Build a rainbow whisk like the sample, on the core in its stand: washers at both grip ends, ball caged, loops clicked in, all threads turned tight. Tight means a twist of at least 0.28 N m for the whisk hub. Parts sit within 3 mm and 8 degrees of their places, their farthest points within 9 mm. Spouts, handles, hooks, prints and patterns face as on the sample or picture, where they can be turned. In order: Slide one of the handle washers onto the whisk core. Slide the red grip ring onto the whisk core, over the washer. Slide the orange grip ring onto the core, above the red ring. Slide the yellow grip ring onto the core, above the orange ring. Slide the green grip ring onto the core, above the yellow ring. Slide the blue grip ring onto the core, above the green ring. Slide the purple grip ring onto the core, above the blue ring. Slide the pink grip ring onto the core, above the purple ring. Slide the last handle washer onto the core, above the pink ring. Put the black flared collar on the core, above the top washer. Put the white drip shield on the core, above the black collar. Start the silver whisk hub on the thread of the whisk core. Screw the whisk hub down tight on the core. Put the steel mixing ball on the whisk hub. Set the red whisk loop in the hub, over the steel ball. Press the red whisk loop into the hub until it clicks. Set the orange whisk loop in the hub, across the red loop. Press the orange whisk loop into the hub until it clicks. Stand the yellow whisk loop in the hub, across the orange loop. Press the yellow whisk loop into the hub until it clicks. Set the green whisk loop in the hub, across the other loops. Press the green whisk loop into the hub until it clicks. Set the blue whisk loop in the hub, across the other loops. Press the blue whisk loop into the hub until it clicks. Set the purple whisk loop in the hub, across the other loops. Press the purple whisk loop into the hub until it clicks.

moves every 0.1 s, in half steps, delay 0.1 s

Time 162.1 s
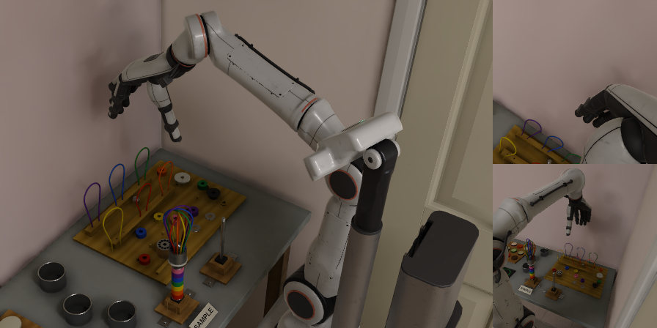C539 R458765612500600499414500551136t521485675i530648677m506649678r482650673l460647646e564732537

hold
R502494501
R502484501e500484500
R500470500e501468498
R501458498e500458500
R503448500e499458502
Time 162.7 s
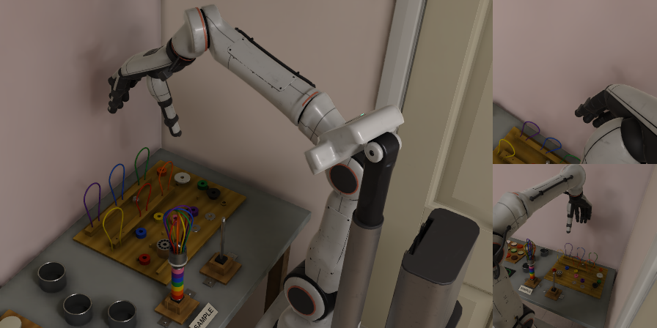C539 R457760612500600499414500551136t521485675i530648677m506649678r482650673l460647646e564729537

R502448501e499458502
R500456500e499458502
R500458500e500460500
R501458498e500460500
R503458500e501460498
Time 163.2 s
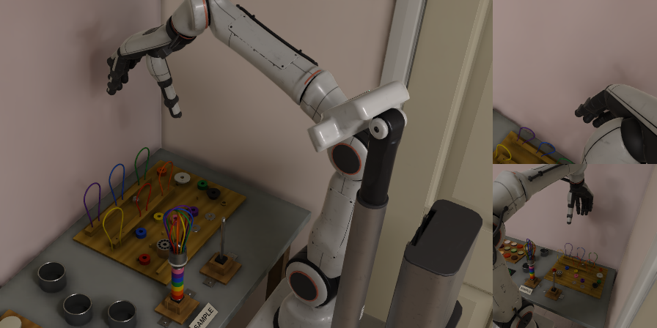C539 R458748612500600499414500551136t521485675i530648677m506649678r482650673l460647646e564718538

R503460500e501460498
R502458501e500458500
R500458500e500458500
R500464500e501458498
R500478500e503466497
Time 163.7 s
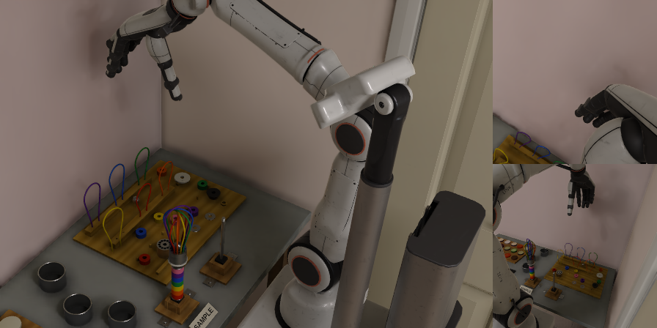C539 R458737612500600499414500551136t521485675i530648677m506649678r482650673l460647646e564707538

R503492500
hold
hold
hold
hold
B498500500
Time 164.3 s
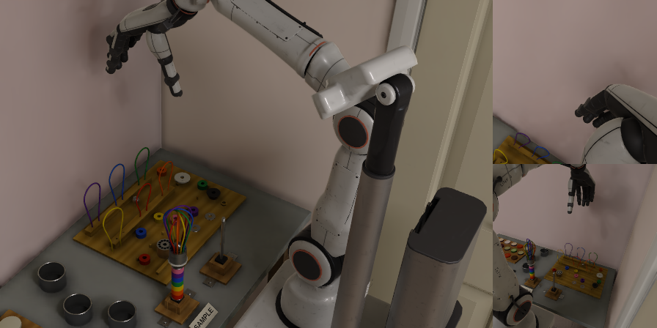C539 R458735612500600499414500551136t521485675i530648677m506649678r482650673l460647646e564702537

R500498500 B490500500
B476500500
B461500500
B449499500
B443499500
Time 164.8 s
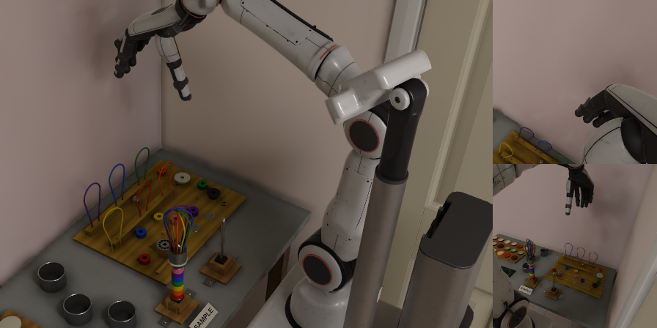C539 R465735608500600499414501551136t521485675i530649677m506649678r482650673l460647646e572702533

B441500500
B446500501
B452500501
B464499500
B477500500
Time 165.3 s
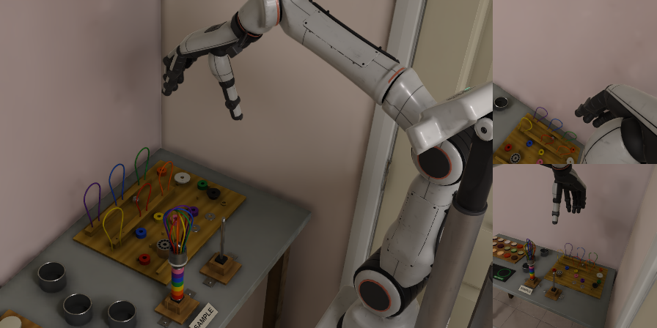C539 R492735592499600499414500551136t521484675i530648677m506649678r482650673l460647646e598702518

hold
hold
hold
hold
hold
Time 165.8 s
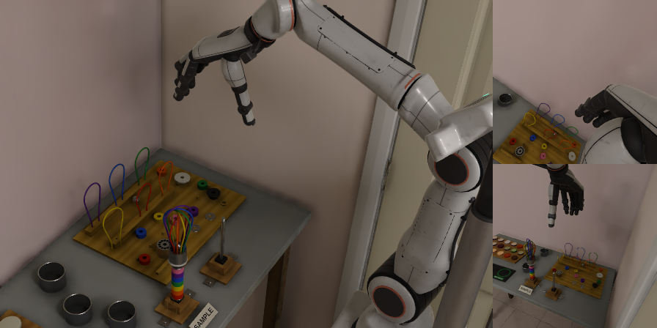C539 R496735590500600499414500551136t521484675i530649677m506649678r482650673l460647646e603702515

hold
hold
hold
Ri499500500m500496500
Ri497500500m500472496r500482502l500495503
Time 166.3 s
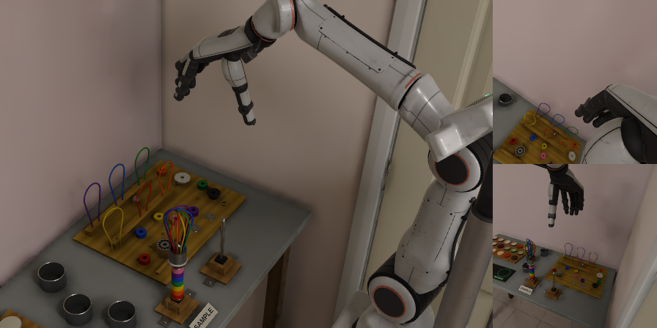C539 R496735590500600499414500551136t521484675i530648677m506649678r482650673l460647646e603702515

Ri494500500m501433475r500445491l503462510
Ri493500499m503423441r502414454l509421491
Rm503448436r504430429l510417449
Rm502481457r502470438l505451434
Rr501495471l501490455
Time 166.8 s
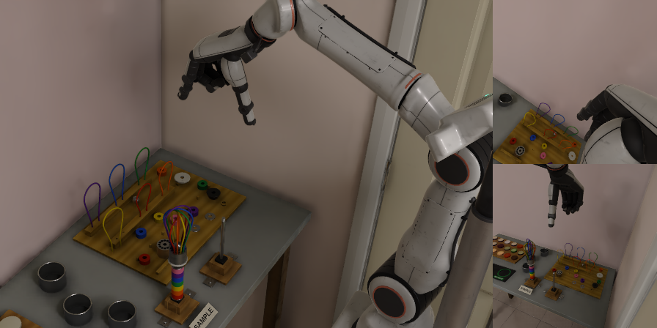C539 R496735590500600499414500551098t521484675i522644678m508563615r485557615l470556618e603702515

Rm500499495r501500494l499503482
Rt500501500i500501500r501499494l501502493
R502506501500502500500t500506501i500495500
R502514504t500511501i500490500
R502520507500504500500t500515501i500488500
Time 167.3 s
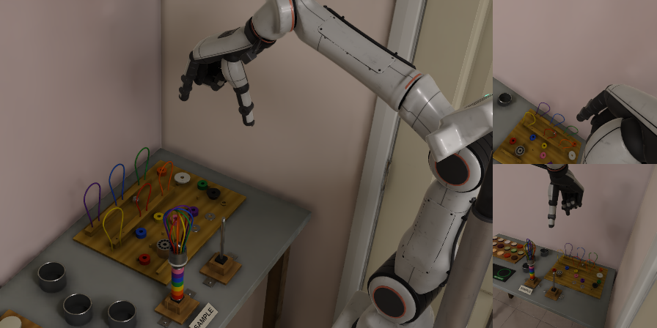C539 R496736590500600499414500551091t522488676i522640678m509562606r486557594l470556585e603702515

R502524510500506500500t500513501i500489500
R502534513500508500500t499512500i499488500
R504544517500510500500t499512500i499488500
R506552518500512500500t500510500i500489500
R504558520502514501500t500510500i500489495
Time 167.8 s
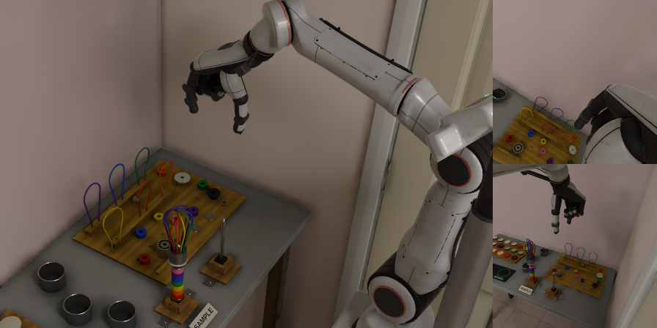C539 R496745593500600499418501557060t521509677i521620678m509562606r486557594l470556585e604703514

R504560520502514501500t500509499i500488488
R504558520503512500500t500509495i501488480
R503558521503514500500t500509490i502489484
R502558520500514500500t501510483i502490491
R504560520500514500500t500505490i501490498
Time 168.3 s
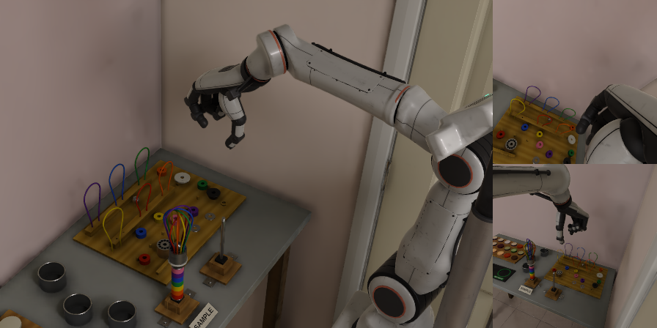C539 R497762599500600499426500568034t522525669i523600657m509562606r486557594l470556585e604703514

R504560520503512500500t501505489i501494499
R504560520503512500500t502508494i501496500
R504560520500514500500t502511495i500498500
R503560521500514500500t502509498
R503560521502514501500t499496501i500498499
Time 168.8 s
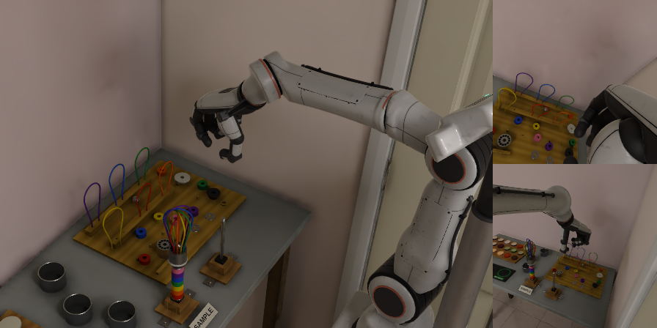C539 R498778604500600499435501576017t524538655i525592657m509561605r486557594l470556585e602702516

R504560520503514500500t500497500i500499500
R504558520503514500500t500503499
R503558518502512501500t501507498i501496499m500500499r500501498l500500499
R504560520500512500500t501503499i500500499r500500499l500499500
R504558520501514498500t501502500i500501500m500501501r499500500
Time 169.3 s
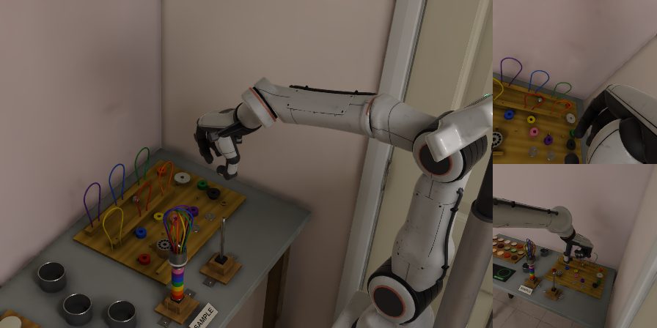C539 R498795610499600499445500584013t524541654i525589656m509561605r486557593l470556584e597702520

R504560520503514500500t500501500r500500501
R503560521502514501500
R503560521502514501500
R504560520503514500500i500499500
R504558520503512500500
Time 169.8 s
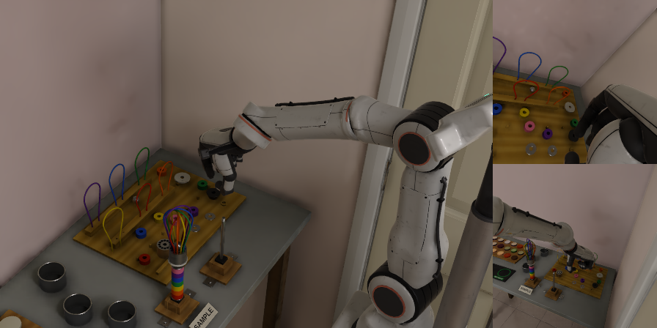C539 R499812615500600499457501590013t524542654i525592657m509562606r486557594l470555585e589702526

R504558520500512500500
R504558520500514500500
R503558518503514500500
R503554518503512500500
R503544515502510501500
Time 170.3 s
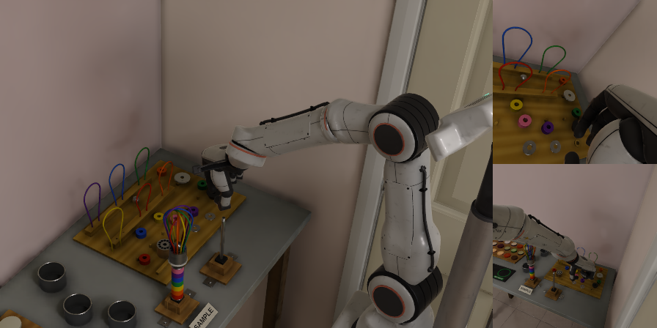C539 R500828620500600499468501595013t524542654i525591657m509562606r486557594l470555585e580704535

R501528511502508501500
R503520508503506500500
R503520505501504498500
R502514504500504500500
hold
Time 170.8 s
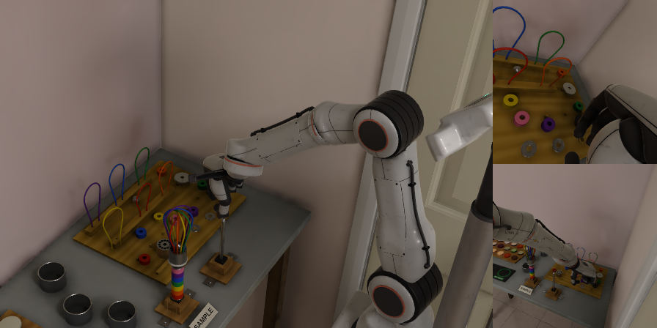C539 R500836623500600499474501597013t524542654i525591657m509562606r486557594l470555585e574706540

hold
hold
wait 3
R504498498
hold
hold
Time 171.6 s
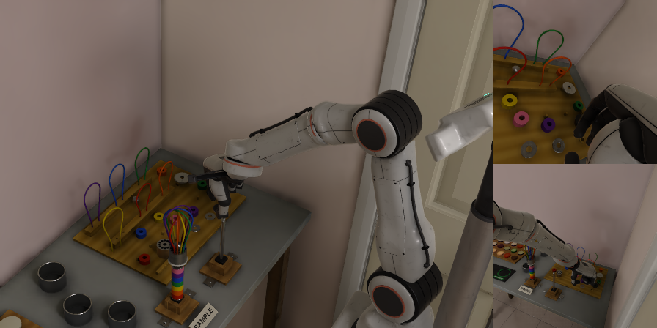C539 R500836623500600500475500597013t524542654i525591657m509562606r486557594l470555585e574706540

R500498500
hold
R500502500
R495514503
R489526507
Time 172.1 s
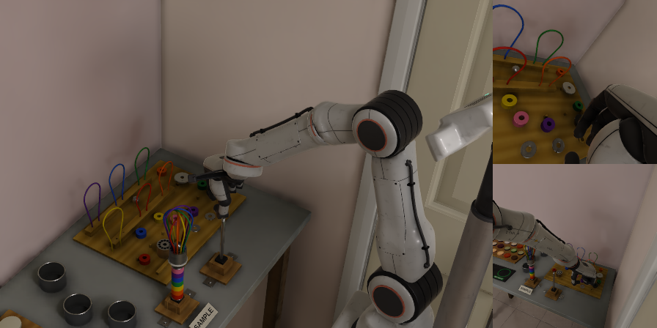C539 R500836623500600500475500597013t524542654i525591657m509562606r486557594l470555585e574706540

R485536511
R485538511
R489532507
R496522502
R499508502
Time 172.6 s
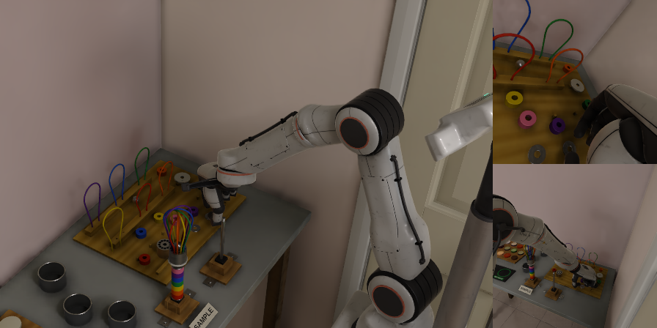C539 R497845626500600499475501597013t524542654i525591657m509562606r486557594l470555585e567710546

hold
hold
R501498498500502500500
R501500498
R504504498
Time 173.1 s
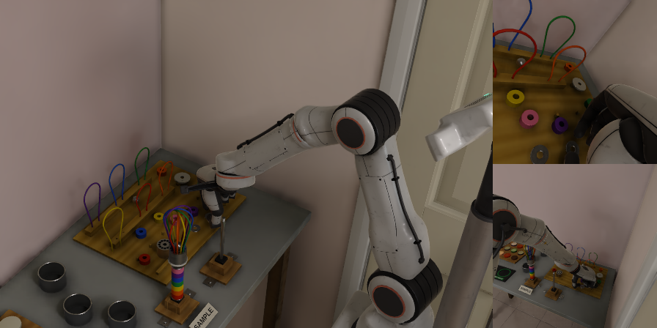C539 R496847626500600499475501597013t524542654i525591657m509562606r486557594l470555585e566710547

R504508498
R503510500
R500510500
R501498498
hold
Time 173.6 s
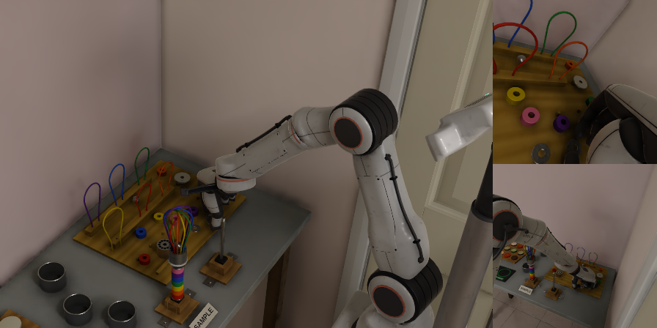C539 R497849626500600500476500597013t524542654i525590656m509562606r486557594l470555585e565711548

hold
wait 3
R500502500i499500500
R500506500t500502500i500497500
Rt500504500i500495500
hold
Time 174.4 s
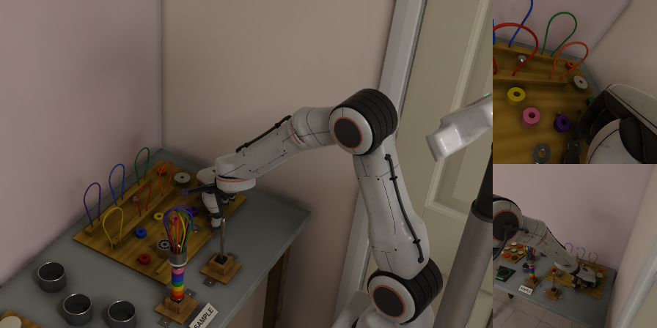C539 R496849626500600500476500597011t524543654i525589656m509562606r486557594l470555585e565711548

R503504497t500504501i500496501
Rt500499500i500500501
Ri500499500m500500498r500500498l501501498
Rt500501499i500498500m500500496r499501497l501501497
R503502497i500498500m500500496r499501496l501501497
R503498497m500500497l500500497
Rm500500498r500500498l500500498
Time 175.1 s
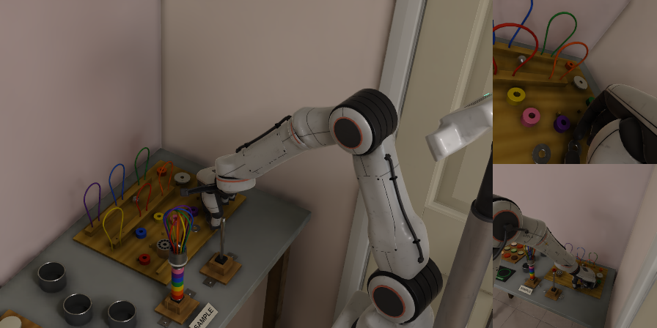C539 R496849626500600500476500597008t524545655i525587656m509562602r486558591l470556582e565711548

hold
hold
R503496500m500500499
R503492500
R501482498
R500470497
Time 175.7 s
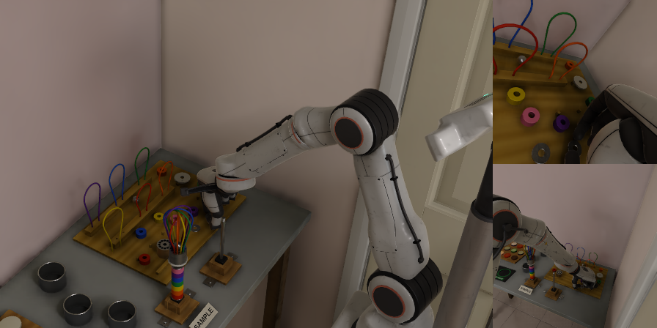C539 R497848626500600499475501597008t524545655i525587657m509562600r486557589l470556580e565711547

R502446488500496500500
R505424475500490500500
R508412457500482500500
R511414441500476500500
R511422435498470499500
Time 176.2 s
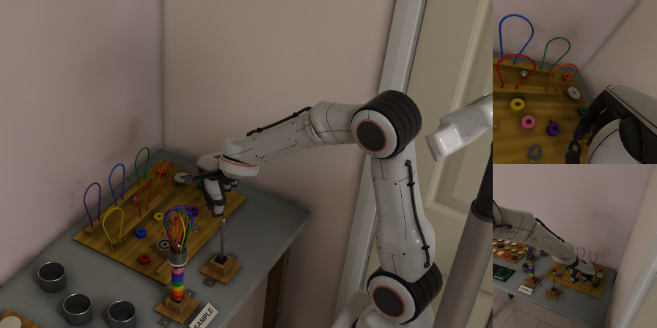C539 R497832621500600500469500595008t524545655i525587657m509562599r486557589l470556580e576705538

R511430435498464499500
R508444444497462500500
R508456451497462500500
R507466458496464499500
R507472464496464499500
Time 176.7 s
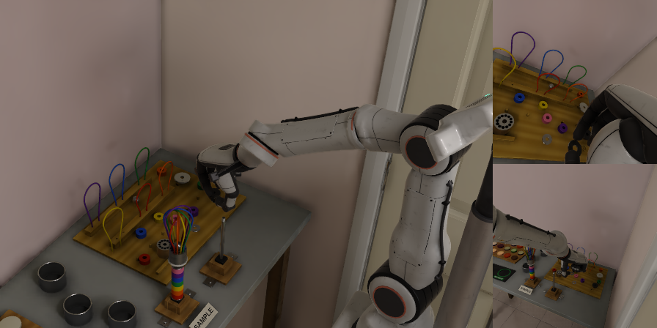C539 R500815605500600501441499580008t524545655i525587657m509562599r486557589l470556580e593702523

R506476468497464500500
R506480471497466500500
R506484471497466500500
R505484473497464500500
R506486474497462500500
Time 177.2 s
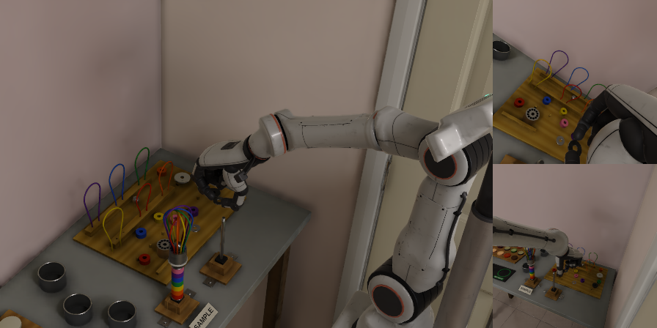C539 R501809597500600501418500557008t524545655i525587657m509562599r486557589l470556580e599702517

R507488477497462500500
R505490478497464500500
R505492478497464500500
R504494480497464500500
R506494481499464502500
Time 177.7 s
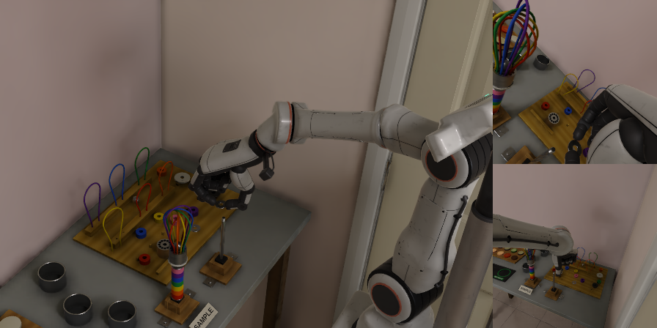C539 R502806590500600500403500526008t524545655i525587657m509562599r486557589l470556580e600702516

R506496484499468502500
R505498488497474500500
R503500490497478497500
R502500491498482499500
R502500494499488502500
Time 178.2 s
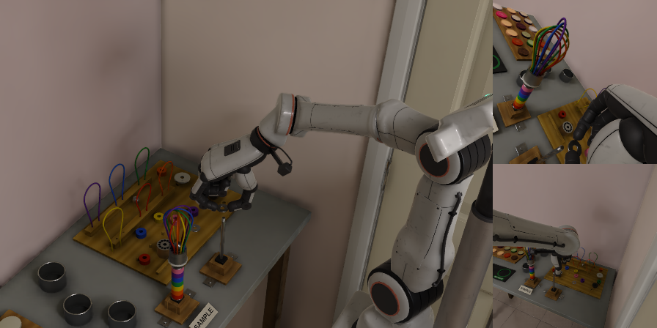C539 R503805586500600500400500498008t524545655i525587657m509562599r486557589l470556580e598702518

hold
hold
hold
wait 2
R503500500498500499500
hold
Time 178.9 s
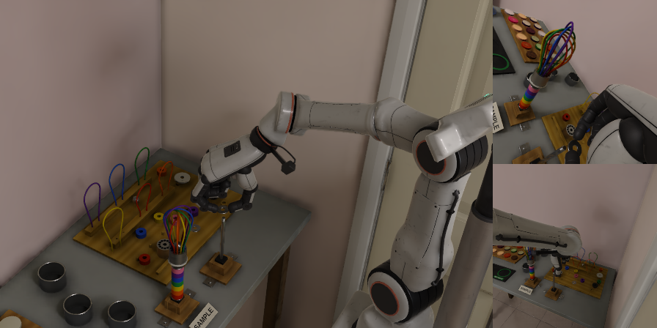C539 R503805585499600500400499493008t524545655i525587657m509562599r486557589l470556580e597702519

hold
hold
R501506490
R501512483497500503500
R503510484
R502506494
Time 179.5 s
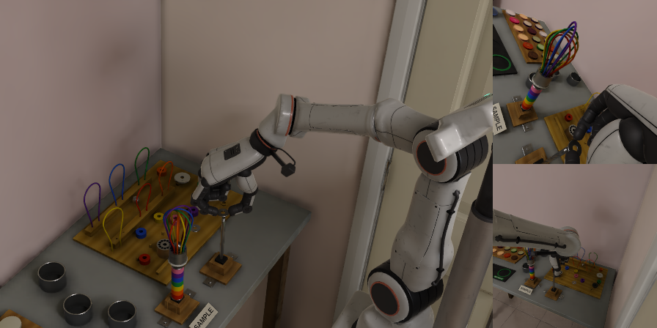C539 R504806583499600498400499493008t524545655i525587657m509562599r486557589l470556580e597702519

R501506498
R501506498
R501506498
R500506500
R502508501
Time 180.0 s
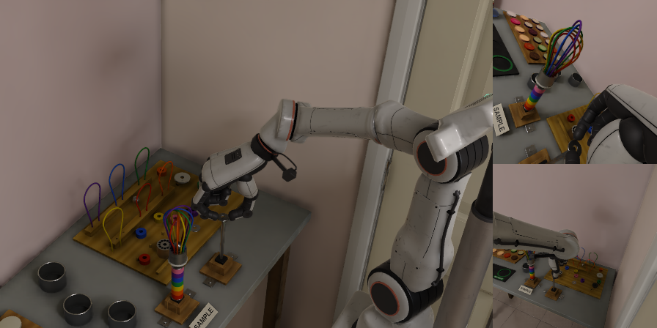C539 R504808582499600498400498493008t524545655i525587657m509562599r486557589l470556580e597702519

R502510501
R501514498497500500500
R500520500496500499500
R500536503488500498500
R502552504480500499500
